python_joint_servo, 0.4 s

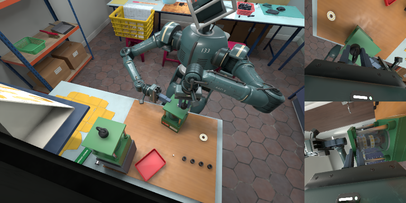R joints 62 43 -79 106 -17 31 -5, 415 35 194, -4 100 0, 0 0 -100, 9. L joints 104 35 -82 103 105 -103 -80, 423 127 249, -1 0 -100, 50 -87 -1, 31. Torso joints 346. Base. Camera 823 243 816, -46 -37 -81, -61 79 -1
right.servo_j([1.087, 0.755, -1.376, 1.853, -0.297, 0.540, -0.088])
right.gripper.move(0.009)
left.servo_j([1.812, 0.619, -1.436, 1.793, 1.834, -1.797, -1.404])
left.gripper.move(0.031)
torso.move(0.346)
base.move(0.000, 0.000, 0.000)

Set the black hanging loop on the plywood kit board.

right.servo_j([1.090, 0.755, -1.382, 1.850, -0.301, 0.539, -0.086])
right.gripper.move(0.000)
left.servo_j([1.796, 0.705, -1.433, 1.781, 1.807, -1.816, -1.805])
left.gripper.move(0.020)
